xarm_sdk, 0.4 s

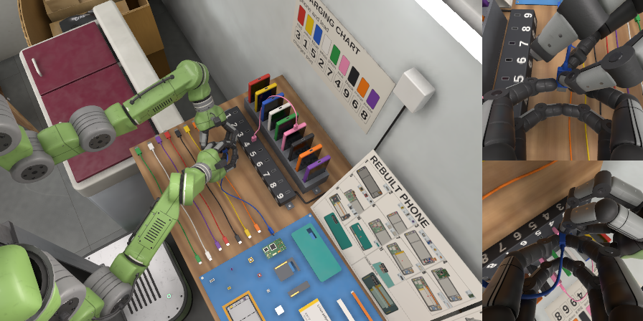R 568 36 132, 72 40 -57, 4 79 61, 2, tips 19 -9 146, 18 9 146, -18 4 147, -18 -5 146. L 562 65 92, 0 -64 -77, -100 0 0, 11, tips 18 13 130, 18 -14 131, -18 -6 130, -18 6 130. Base. Camera 366 -433 1172, 19 37 -91, 87 -49 -2
right.set_servo_cartesian([567.9, 36.1, 132.4, 133.3, 33.7, 146.8])
right.set_gripper_position(14)
right.move_thumb(18.7, -8.7, 146.1)
right.move_index(18.4, 9.4, 145.8)
right.move_middle(-18.4, 4.0, 146.6)
right.move_ring(-18.4, -5.0, 146.4)
left.set_servo_cartesian([561.5, 65.3, 92.0, -179.9, -40.0, -90.3])
left.set_gripper_position(74)
left.move_thumb(18.3, 12.8, 130.4)
left.move_index(18.4, -14.2, 130.7)
left.move_middle(-18.4, -5.7, 130.3)
left.move_ring(-18.4, 5.7, 130.3)
base.move(0.0, 0.0, 0.0)

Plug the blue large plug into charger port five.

right.set_servo_cartesian([567.4, 36.3, 133.0, 133.3, 33.6, 146.8])
right.set_gripper_position(0)
right.move_thumb(18.7, 21.6, 126.7)
right.move_index(18.4, -31.4, 115.3)
right.move_middle(-18.4, -37.9, 111.7)
right.move_ring(-18.4, 37.0, 113.4)
left.set_servo_cartesian([561.6, 65.1, 91.7, -180.0, -40.0, -90.2])
left.set_gripper_position(0)
left.move_thumb(18.3, 4.9, 126.2)
left.move_index(18.4, -1.9, 124.2)
left.move_middle(-18.4, 4.7, 123.9)
left.move_ring(-18.4, -4.7, 123.8)
base.move(-0.1, 0.0, 0.0)
